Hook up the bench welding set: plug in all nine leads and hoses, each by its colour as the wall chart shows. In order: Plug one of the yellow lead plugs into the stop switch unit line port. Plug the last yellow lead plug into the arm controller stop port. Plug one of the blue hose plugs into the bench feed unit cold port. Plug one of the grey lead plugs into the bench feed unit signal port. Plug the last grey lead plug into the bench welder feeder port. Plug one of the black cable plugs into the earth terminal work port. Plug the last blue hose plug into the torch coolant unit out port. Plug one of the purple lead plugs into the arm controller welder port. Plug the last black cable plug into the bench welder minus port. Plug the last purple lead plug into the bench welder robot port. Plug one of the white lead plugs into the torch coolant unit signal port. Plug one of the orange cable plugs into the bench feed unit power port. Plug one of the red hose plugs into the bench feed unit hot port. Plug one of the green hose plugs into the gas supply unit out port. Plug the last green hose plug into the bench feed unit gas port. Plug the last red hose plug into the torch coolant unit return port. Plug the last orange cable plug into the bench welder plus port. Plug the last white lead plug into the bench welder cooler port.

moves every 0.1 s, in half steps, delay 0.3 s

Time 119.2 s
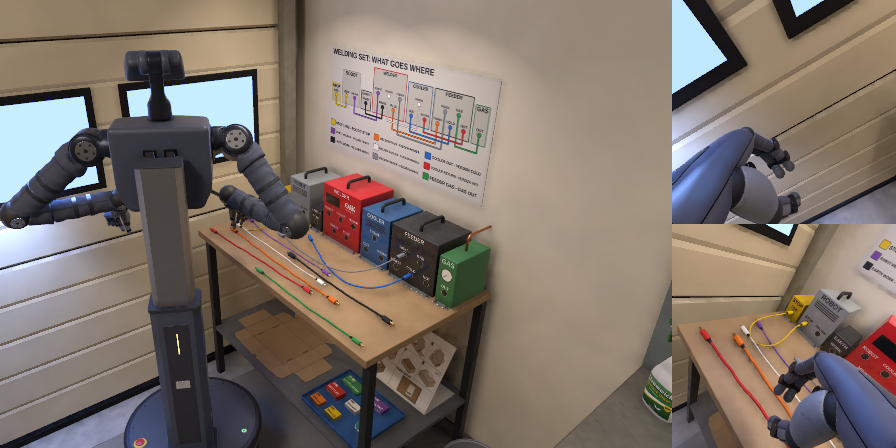C526 R411744733486598514541492591023t515528624i524566625m506566625r490540566l479539559e471704653 L306741707508598518566509425023t515473625i524434626m507434625r490460566l478460559e249695638

R570530569499530504500
R570530569499530504500
R569530567499530504500
R568530569499530504500e489514539
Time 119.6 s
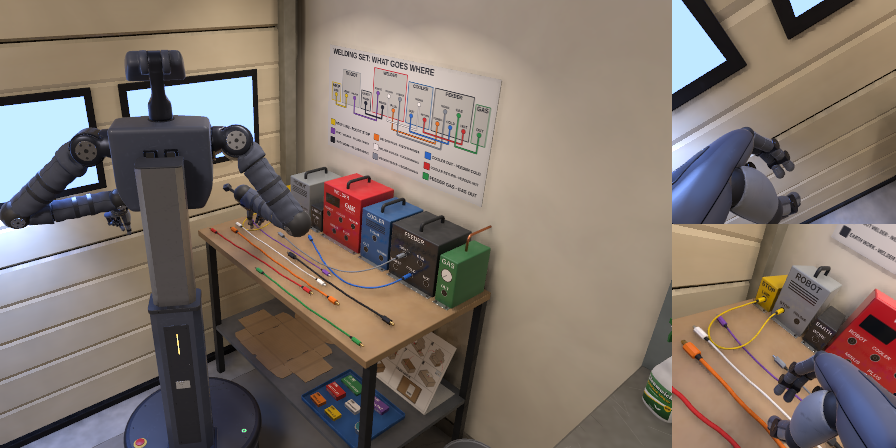C526 R427751749486598516560495580023t515528624i524566625m506566625r490540566l479539559e471705659 L306741707508598518566509425023t515473625i524434626m507434625r490460566l478460559e249695638

R568530569501528504500e490514545
R570530569501528504500e485516546
R566528562499528504500e481516545
R539514538500518502500
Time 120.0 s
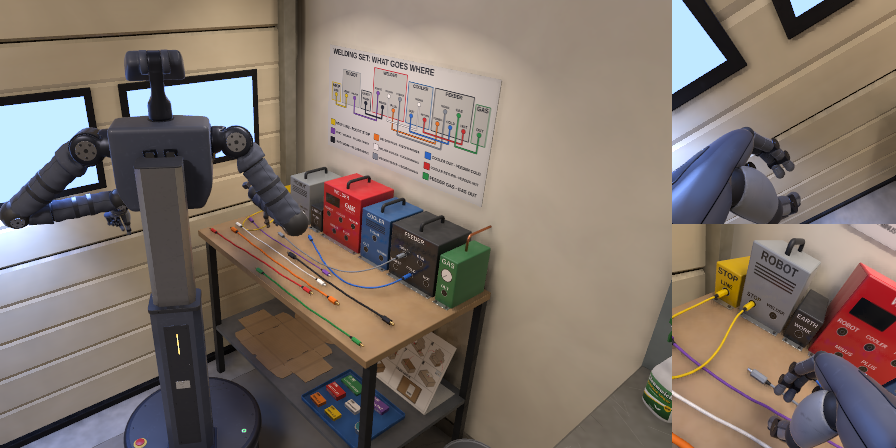C526 R442758764486597519576498564023t515528624i524566625m506566625r490540566l479539559e469709668 L306741707508598518566509425023t515473625i524434626m507434625r490460566l478460559e249695638

R511504513
hold
R498498498
hold
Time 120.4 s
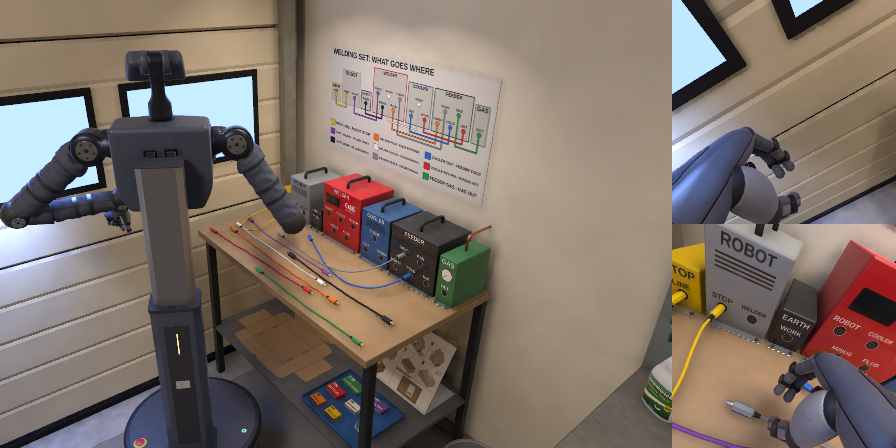C526 R451762773487597520584501554023t515528624i524566625m506566625r490540566l479539559e466711674 L306741707508598518566509425023t515473625i524434626m507434625r490460566l478460559e249695638

hold
hold
hold
R498500500
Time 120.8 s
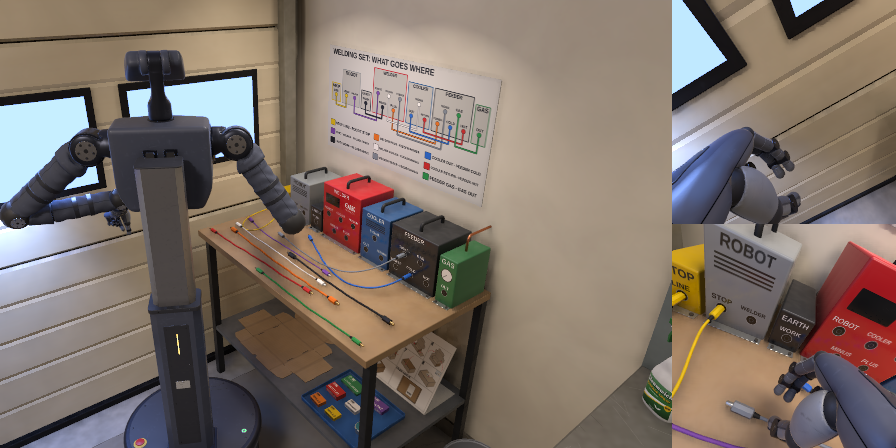C526 R451761773487597520584500554023t515528624i524566625m506566625r490540566l479539559e466711674 L306741707508598518566509425023t515473625i524434626m507434625r490460566l478460559e249695638

hold
hold
hold
R483522529491494494500
R468546552482488488500
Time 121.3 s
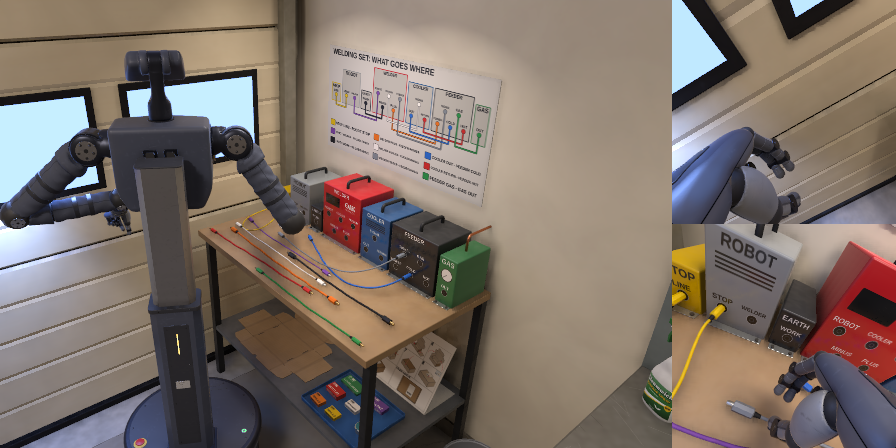C526 R451762773487597520584500554023t515528624i524566625m506566625r490540566l479539559e466711674 L306741707508598518566509425023t515473625i524434626m507434625r490460566l478460559e249695638

R474560541486492489500
R490564518493496494500
R498554502
R501536496
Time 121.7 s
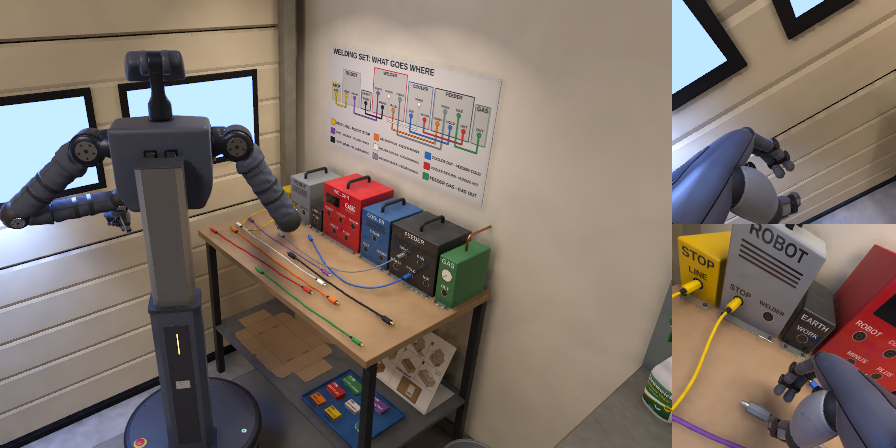C526 R447768779492599512582500558023t515528624i524566625m506566625r490540566l479539559e462713682 L306741707508598518566509425023t515473625i524434626m507434625r490460566l478460559e249695638

R501518496
R500506500
Rm500501501
hold
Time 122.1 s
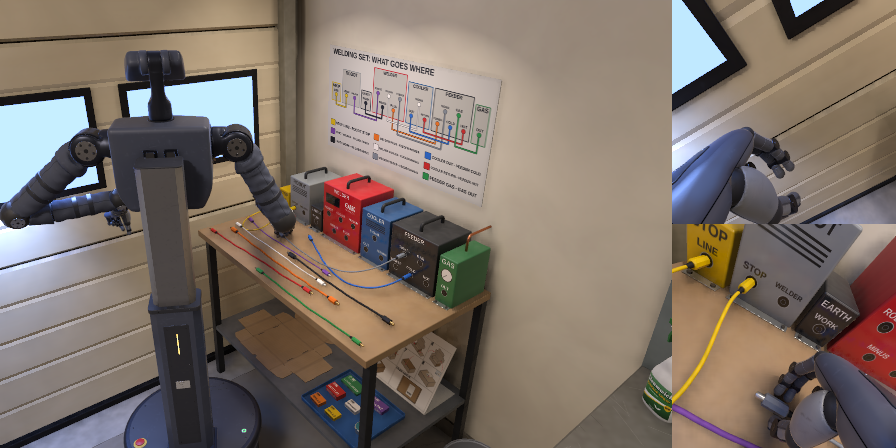C526 R446778780493599510581500559023t515528624i524566625m506565624r490540566l479539559e457715686 L306741707508598518566509425023t515473625i524434626m507434625r490460566l478460559e249695638

Rt500504500i500497500m500498501
Rt500505500i500496500m500497501
Ri500496500m500497501
Rt500504500i500496500m500496500
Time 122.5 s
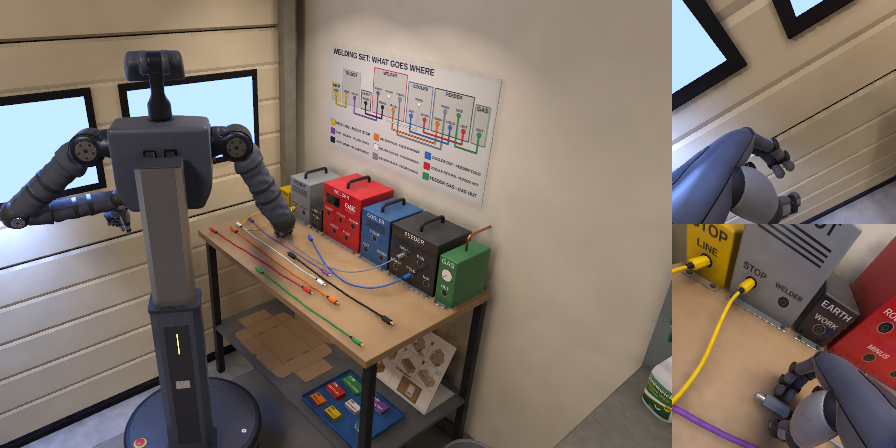C526 R446778780493599510581499559021t515529624i524565625m506565624r490540566l479539559e457715686 L306741707508598518566509425023t515473625i524434626m507434625r490460566l478460559e249695638

Rt500504500i500496500m500496500
Rt500499500i499500500m500496501
Rt501507498i499498499m500499500r500500499
Rt502515495i499494498m500496498r500500497l500500497
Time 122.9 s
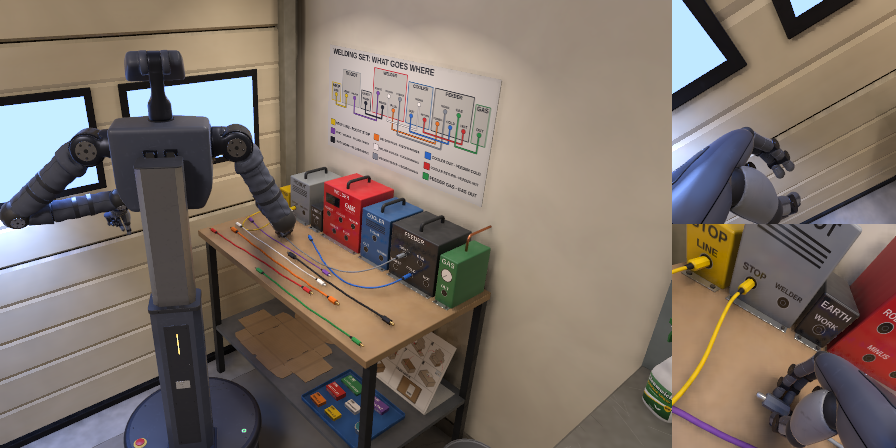C526 R446778781493599510581499559013t515533625i524561625m506561625r490540566l479539559e457715686 L306741707508598518566509425023t515473625i524434626m507434625r490460566l478460559e249695638

Rt502521492i499491497m499493496l501500497
Rt502519493r500500497
Ri498490497m499492497r500500497l501501498
Rr500500497l501500498
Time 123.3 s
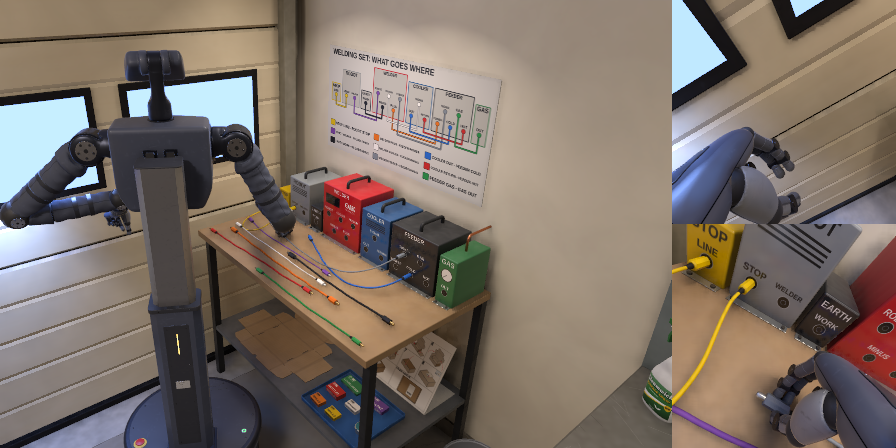C526 R446778781493599510581499559011t515535624i524561625m506561624r490540564l479539557e457715686 L306741707508598518566509425023t515473625i524434626m507434625r490460566l478460559e249695638

Rr500500497l500500498
R500500498r500500497l500500498
R500484498e510494500
R502462498r500501498l500501498e518490500
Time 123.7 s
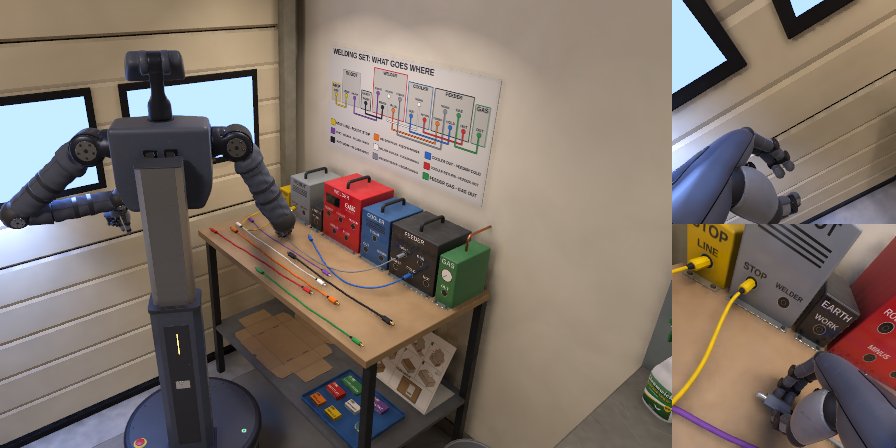C526 R446778781493599510581499559010t515535624i523561625m506560624r490540560l479540555e457715686 L306741707508598518566509425023t515473625i524434626m507434625r490460566l478460559e249695638

R507432506500496500500e528484502
R512414511500490500500e538478505
R525404518500482500500r499501499l500501499e551468510
R537406519498480502500e557460511
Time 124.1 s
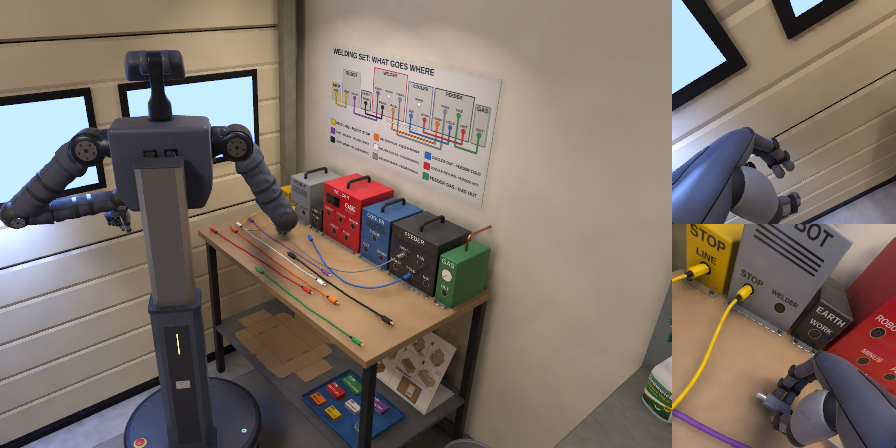C526 R447773780493599510581500559010t515535624i523561625m506560625r491540558l479540552e459714686 L306741707508598518566509425023t515473625i524434626m507434625r490460566l478460559e249695638

R551424501495498505500e549464503
R560446479494518509500r500501499
R557468466494530509500
R550482460494534509500
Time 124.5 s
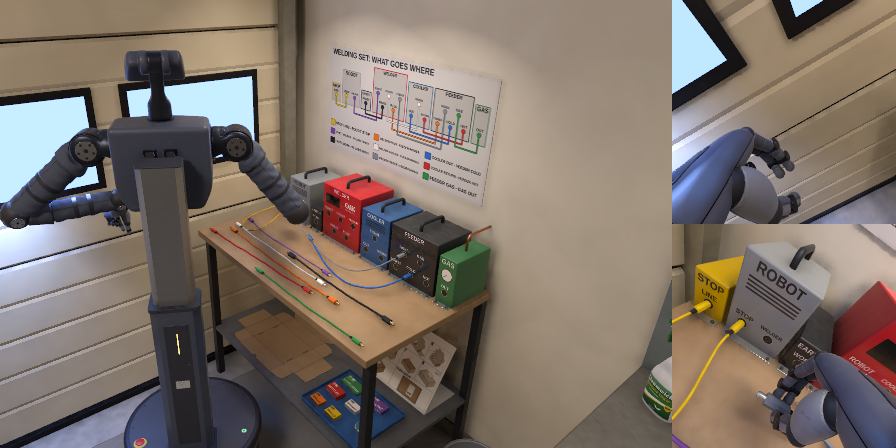C526 R455751783491599508575502566010t515535624i523561625m506560625r490541557l478542551e472706687 L306741707508598518566509425023t515473625i524434626m507434625r490460566l478460559e249695638

R544492459494536509500
R542496460494536507500
R540500462496536507500
R540502460496538507500
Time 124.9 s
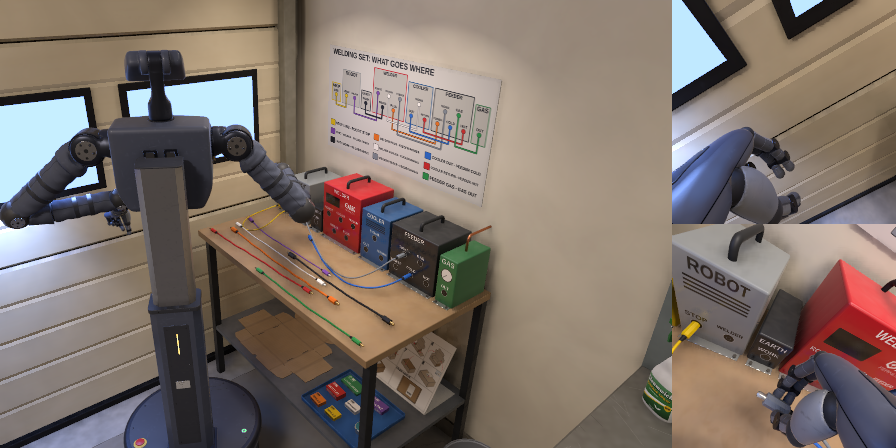C526 R466746775485599507588510546010t515535624i523561625m506560625r490542556l478542551e474704682 L306741707508598518566509425023t515473625i524434626m507434625r490460566l478460559e249695638

R538504459496538509500
R536504459498536510500
R536504459498536508500t501517494r500501499e497504477
R538504459498536508500
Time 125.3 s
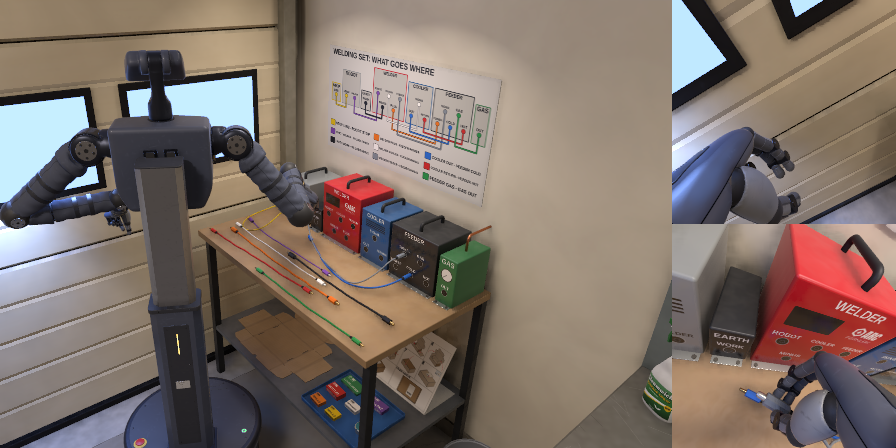C526 R474746766481598509597517519010t515535624i523561625m506560625r490542556l478542551e472706677 L306741707508598518566509425023t515473625i524434626m507434625r490460566l478460559e249695638

R538504459498536508500
R538506461500536508500
R538506461500536508500
R536506461500536508500
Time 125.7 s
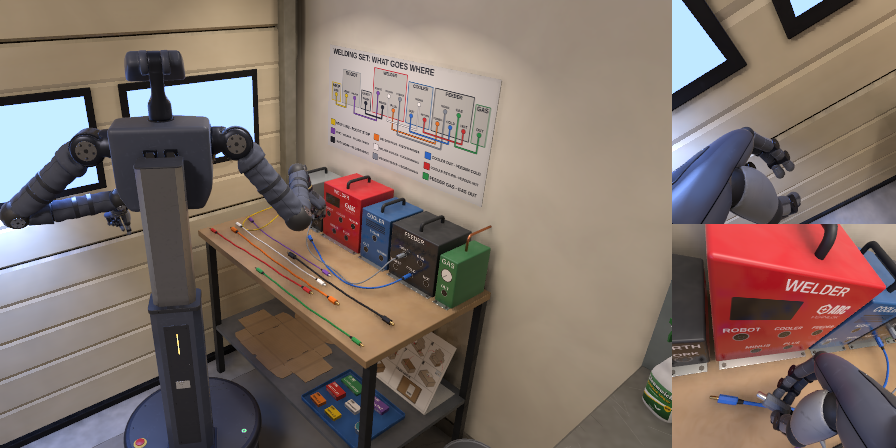C526 R482747758478596514597523495010t514535624i523560625m506560625r490543556l478542551e472707673 L306741707508598518566509425023t515473625i524434626m507434625r490460566l478460559e249695638

R537506463502536509500
R537506465504536509500
R538506468505536507500
R540508468503536507500e494502490
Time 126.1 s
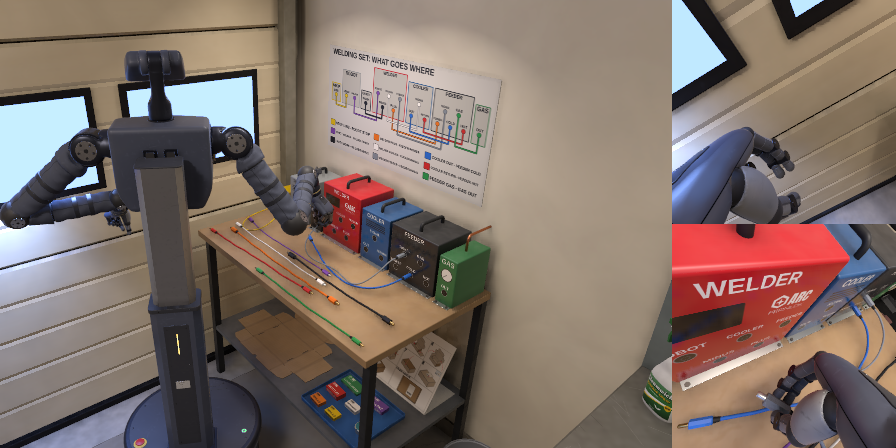C526 R491748749476594522589531466010t514535624i523560625m506560625r490543556l478542551e467710668 L306741707508598518566509425023t515473625i524434626m507434625r490460566l478460559e249695638

R541510473503536507500
R542512479505534505500
R543514483507534506500
R542512487505534505500
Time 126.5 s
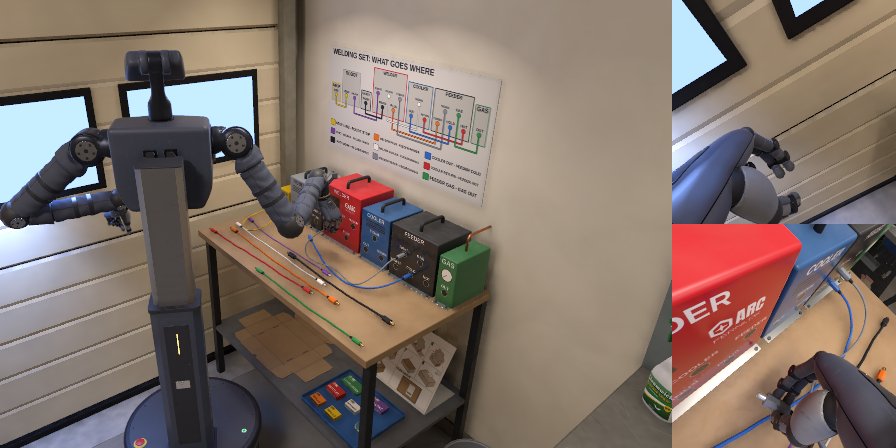C526 R498750743477592531576536447010t514535624i523560625m506560625r490543556l478542551e465711666 L306741707508598518566509425023t515473625i524434626m507434625r490460566l478460559e249695638

R524508493503522503500
hold
R500500500
hold
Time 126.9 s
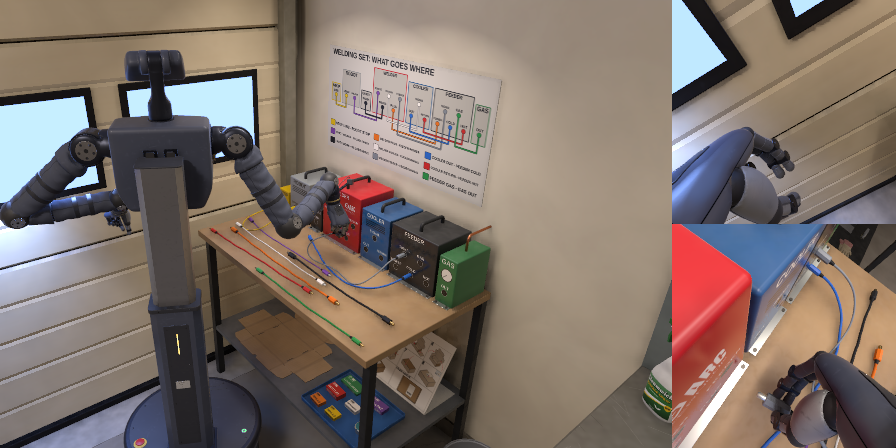C526 R508752740482590540558543431010t514535624i523560625m506560625r490543556l478542551e463712668 L306741707508598518566509425023t515473625i524434626m507434625r490460566l478460559e249695638

hold
hold
R523498518
R544496533500498502500
R540496532
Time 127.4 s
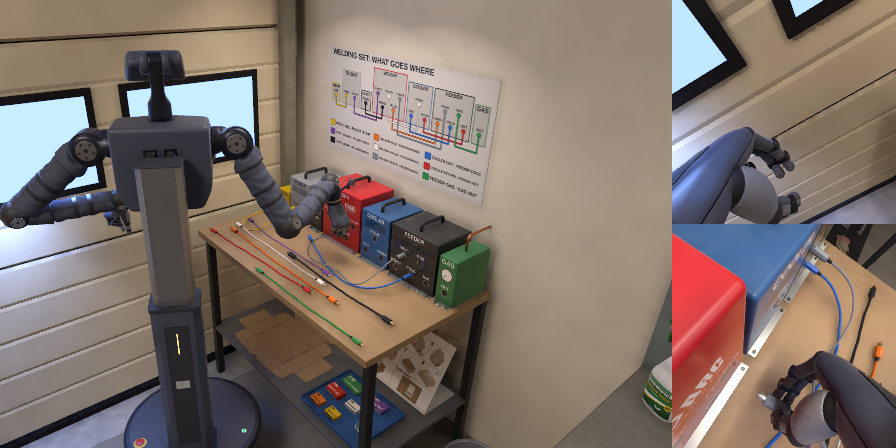C526 R508752740483590540558542431010t514535624i523560625m506560625r490543556l478542551e463712668 L306741707508598518566509425023t515473625i524434626m507434625r490460566l478460559e249695638

R528500523
R515500514
R508496508
R507498506
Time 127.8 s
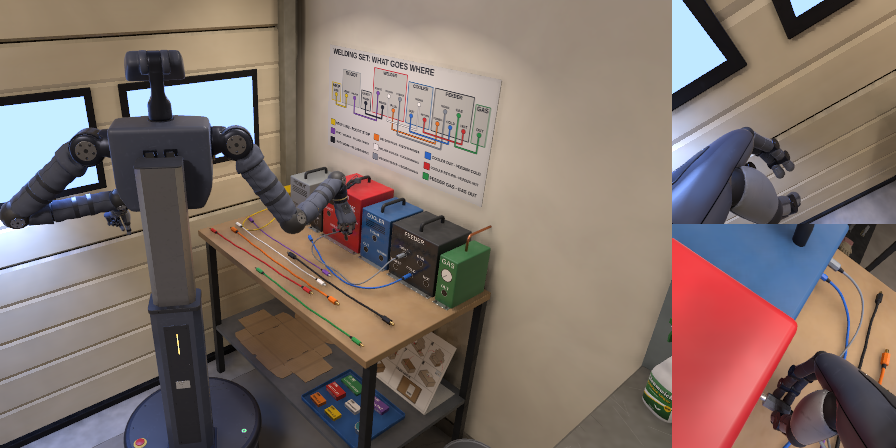C526 R515752746481590540559543431010t514535624i523560625m506560625r490543556l478542551e468709676 L306741707508598518566509425023t515473625i524434626m507434625r490460566l478460559e249695638

R509500506
R509500506
R508500508m500491496
R506500508
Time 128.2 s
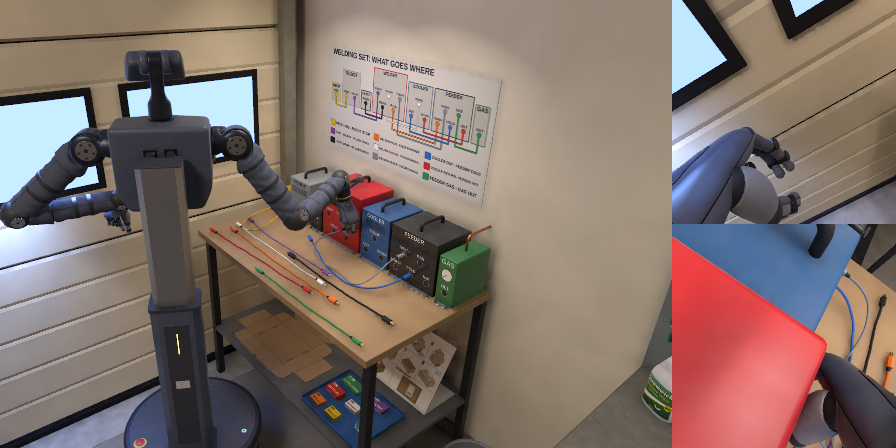C526 R517752748481590540559543431010t514535624i523560625m506561625r490543556l478542551e469709678 L306741707508598518566509425023t515473625i524434626m507434625r490460566l478460559e249695638

hold
Rt504517495
R503498505
Rt505521493i499488496m499489495
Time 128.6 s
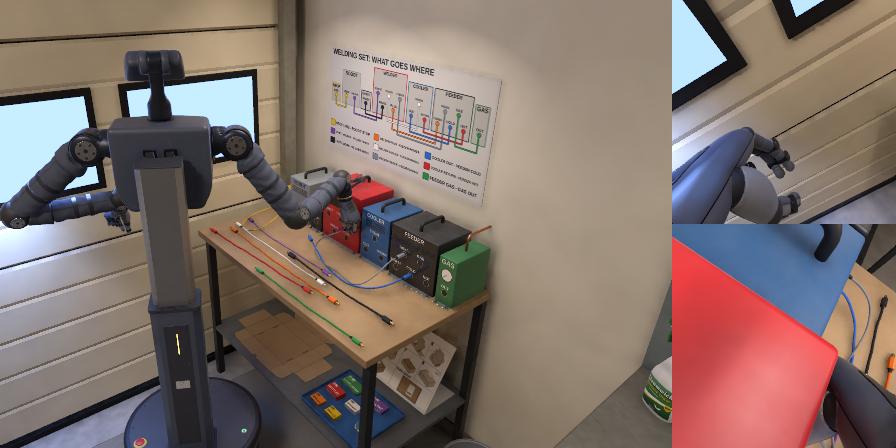C526 R518752748481590540558543431010t513535624i523560625m506561625r490543556l478542551e470708679 L306741707508598518566509425023t515473625i524434626m507434625r490460566l478460559e249695638

R506498510t506529487i498484493m499485492
R509498514t506530486
R510496519500500498500t506531486i497483493m500483492
R512496519
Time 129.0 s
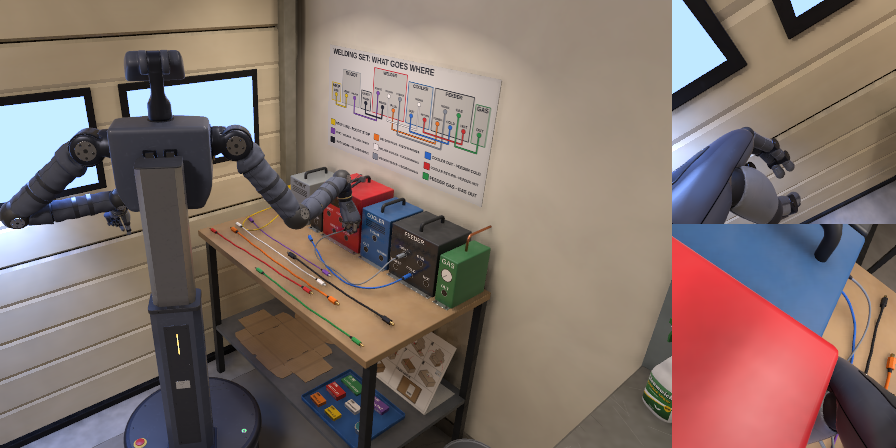C526 R518752748481590540558543431010t513535624i523560625m506560625r490543556l478542551e470708679 L306741707508598518566509425023t515473625i524434626m507434625r490460566l478460559e249695638

R514496520
R514498520
R511498517 L502500502
Rt507532485m496485493
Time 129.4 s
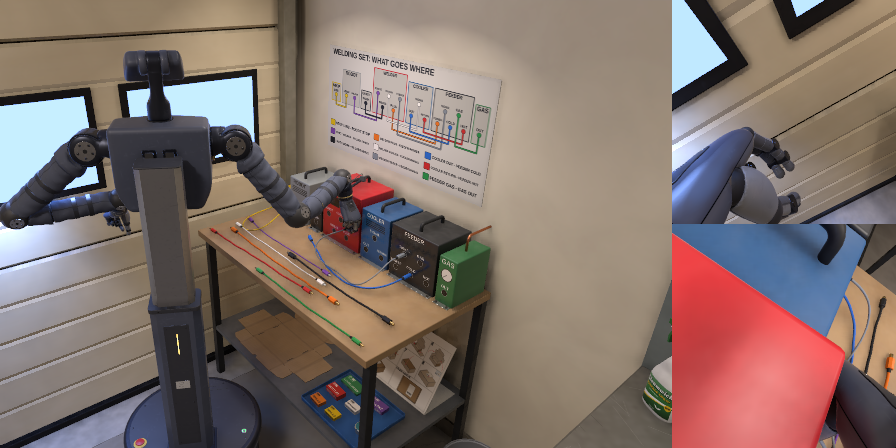C526 R519752749482590539558542430009t513535624i522560625m508560624r490543556l478542551e470708681 L306741707508598518566509425023t515473625i524434626m507434625r490460566l478460559e249695638

hold
hold
R498500502t509530487i499484494m500485493
R490502491t509527489i499485495m501486494
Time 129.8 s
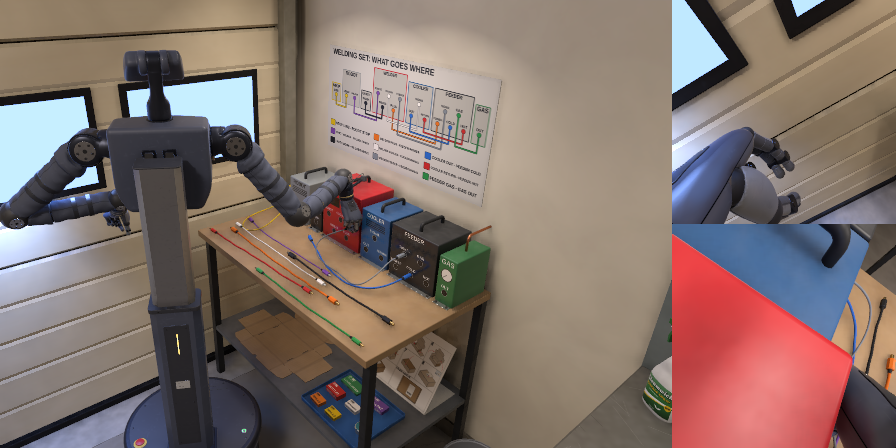C526 R520752750481590539558542430009t511536624i522560625m508560625r490543556l478542551e471707682 L306741707508598518566509425023t515473625i524434626m507434625r490460566l478460559e249694638

R492502492t507525490i498486495m501488495e498502481
R494502492t505523491i497487495
Rt504522491m499489495
Rt503521492i498488496m498490496
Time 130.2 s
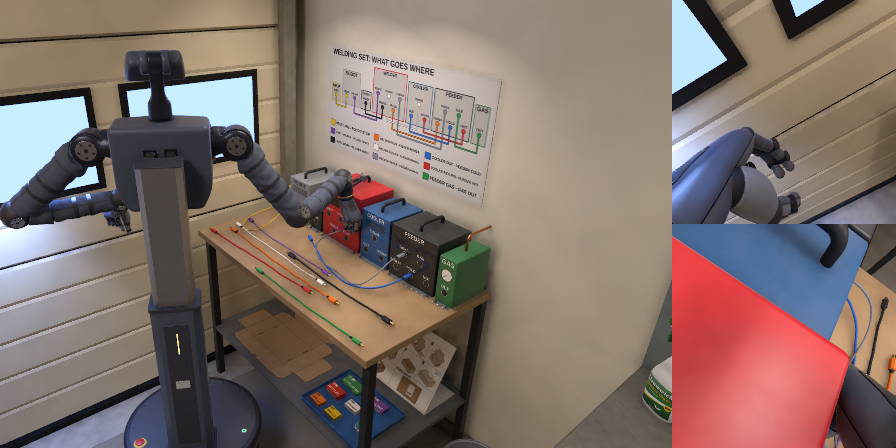C526 R519752750482590540559542431010t513535624i524560626m507560625r490543556l478542551e470708679 L306741707508598518566509425023t515473625i524434626m507434625r490460566l478460559e249694638

Rt502516494i499491497m499492497 L500500500
Rt501506498i500497499m500497499
Rt500499500i500501500m501501500
Rt500498500i499502500m500502500
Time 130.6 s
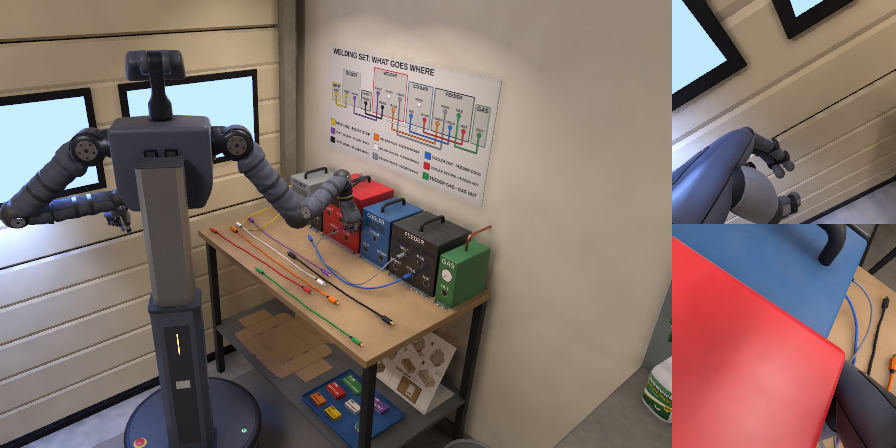C526 R519752750482590540559542431010t513535624i523561626m507560625r490543556l478542551e470707679 L306741707508598518566509425023t515473625i524434626m507434625r490460566l478460559e249695638

Rt499498500i499503500m500503500
Rt499497500i500504500m500504500
Rt500495500r500498504l500499501
Rt501496500m499502500r500499503l500498505
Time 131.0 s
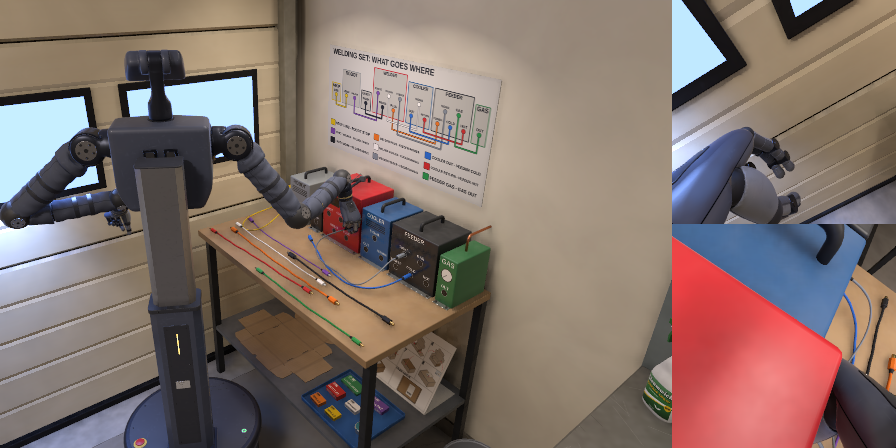C526 R519752749482590540559542431016t514532624i523563626m507562625r490543556l478542551e470708679 L306741707508598518566509425023t515473625i524434626m507434625r490460566l478460559e249695638

Rt501498500r500498506l500499504
Rt501500500r500499504l500499502
Rl500500502
Rr500500502
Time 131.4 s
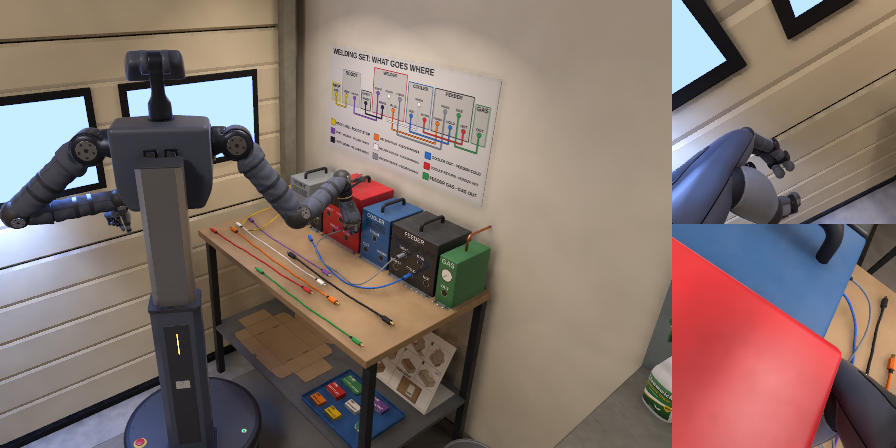C526 R519752749482590540559542431023t514527624i523566626m507566625r490541560l478540555e470708679 L306741707508598518566509425023t515473625i524434626m507434625r490460566l478460559e249695638

R500498500r500500502l501500502
R499488494r500500502l501500502
R499478485r500500502
R490474473r500500502l500500502
R476470462
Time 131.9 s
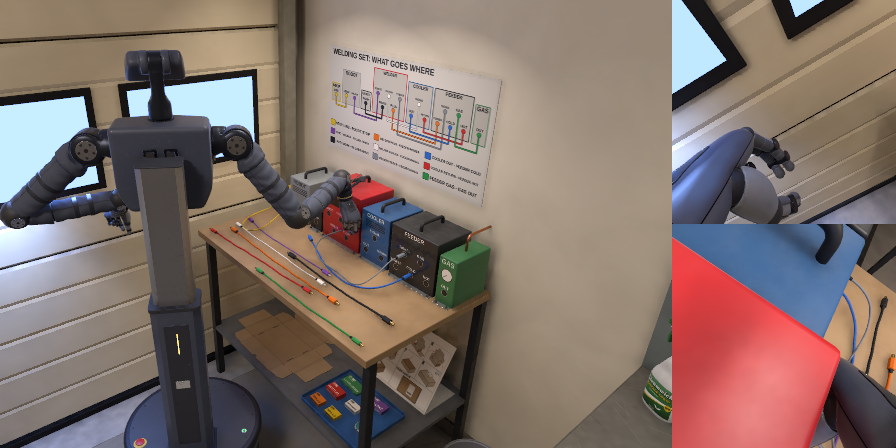C526 R519751748482590540559542431023t515528624i523566626m506566625r490540564l479540558e470708678 L306741707508598518566509425023t515473625i524434626m507434625r490460566l478460559e249695638

R458476449l500499501
R449484445
R465492463
R486498489
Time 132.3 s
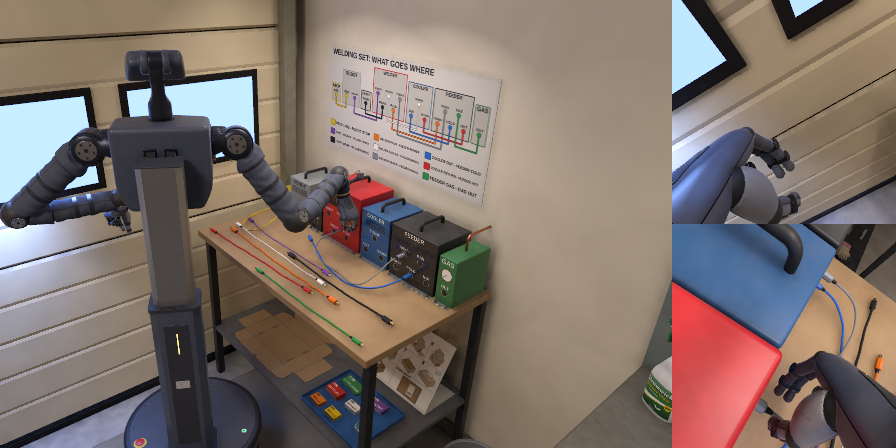C526 R515745742482590540559542431023t515528624i523566626m506566625r490540566l478540559e469708673 L306741707508598518566509425023t515473625i524434626m507434625r490460566l478460559e249695638

hold
R502502502
hold
hold
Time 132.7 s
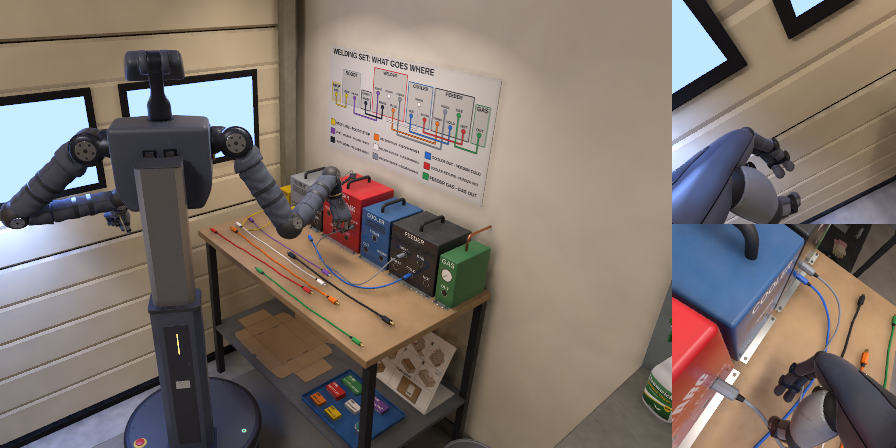C526 R509744736482590540559542431023t515528624i523566626m506566625r490540566l478539560e465711666 L306741707508598518566509425023t515473625i524434626m507434625r490460566l478460559e249695638

hold
R500498500
hold
hold
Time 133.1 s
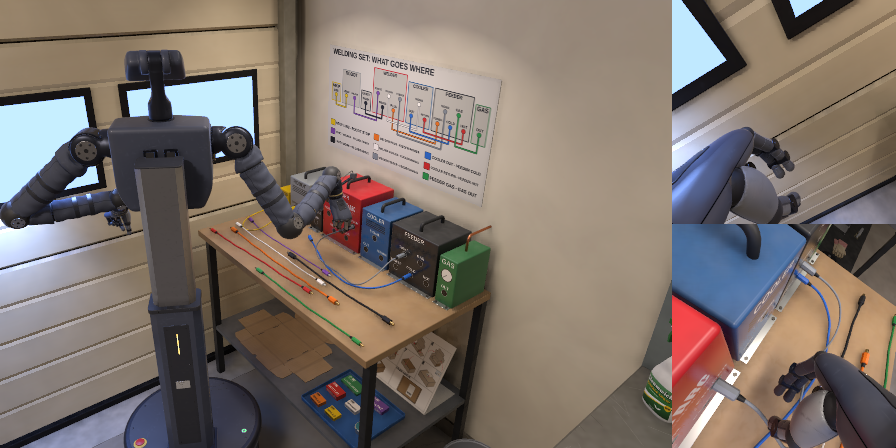C526 R509744736482590540559542431023t515528624i523566626m506566625r490540566l478539560e465711666 L306741707508598518566509425023t515473625i524434626m507434625r490460566l478460559e249695638

hold
hold
R486506497498484498500t500498500i500502500m500502500
R473512494495470493500e502494466
R464514494494464490500
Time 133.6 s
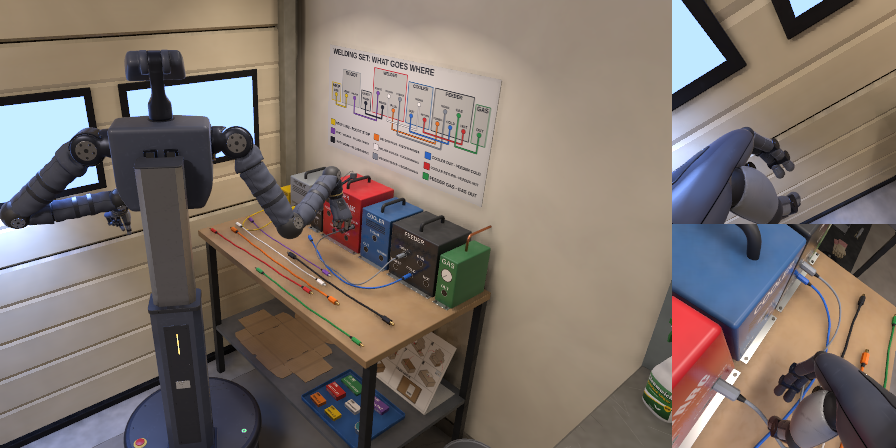C526 R509744736482590540559542431023t515528624i523566626m506566625r490540566l478539560e465711666 L306741707508598518566509425023t515473625i524434626m507434625r490460566l478460559e249695638

R464514494496464489500
R466514494498464489500
R466514494498464489500
R467514492498464491500
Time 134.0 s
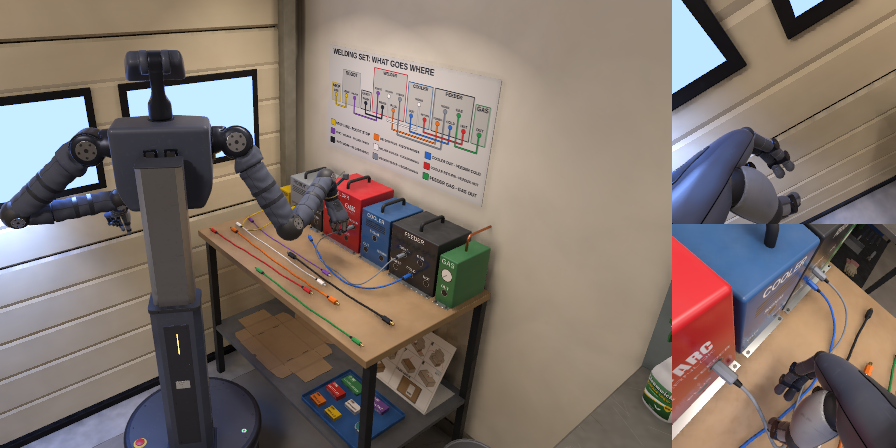C526 R503746734479592532575536444027t515526624i523568626m506568625r490540566l478539560e465710658 L306741707508598518566509425023t515473625i524434626m507434625r490460566l478460559e249695638

R467514492498464491500
R467514492500464490500e505482460
R466514494501464488500
R466512494503464488500
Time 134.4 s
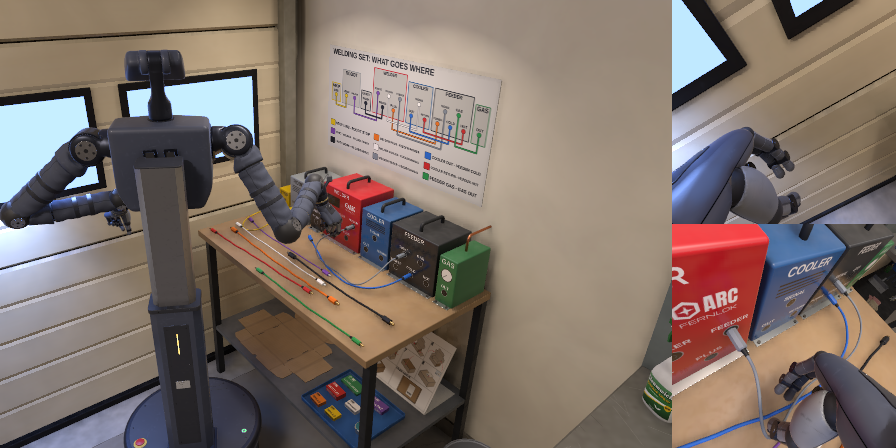C526 R496749733479594526588530464027t515526624i523568626m506568625r490540566l478539560e464708652 L306741707508598518566509425023t515473625i524434626m507434625r490460566l478460559e249695638

R465514492502464490500
R465514492502464490500
R467514492504464491500
R467514492504464491500
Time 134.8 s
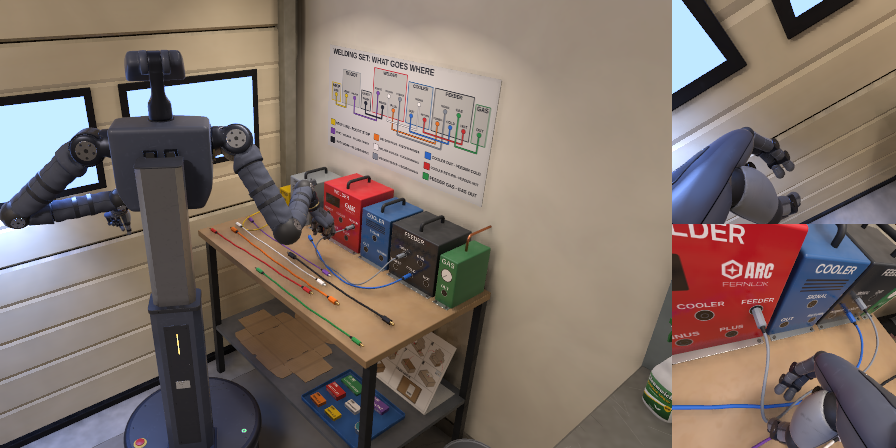C526 R488753731481596520598521493027t515526624i523568626m506568625r490540566l478539560e464704641 L306741707508598518566509425023t515473625i524434626m507434625r490460566l478460559e249695638

R467514492506464491500e506474466
R467514492506464491500
R467514492506464491500
R467514492508464494500
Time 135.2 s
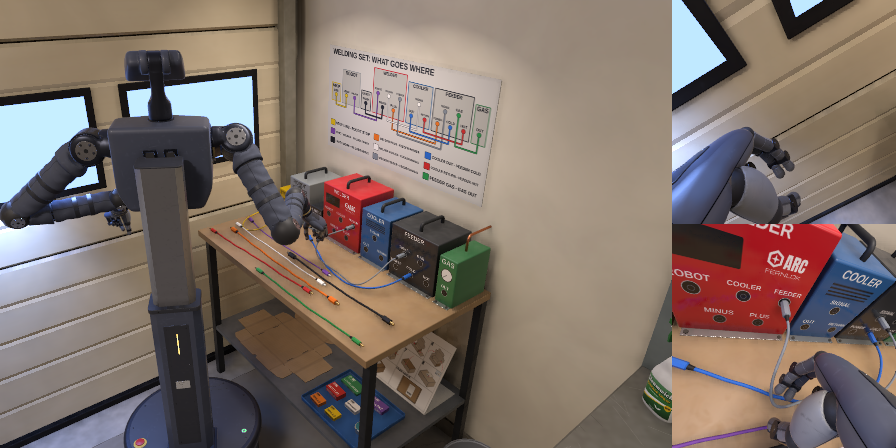C526 R480756730483597517597513521027t515526624i523568626m506568625r490540566l478539560e465699634 L306741707508598518566509425023t515473625i524434626m507434625r490460566l478460559e249695638

R467514492508464494500
R469514493508464494500
R469514493508466494500
R481508496505478497500
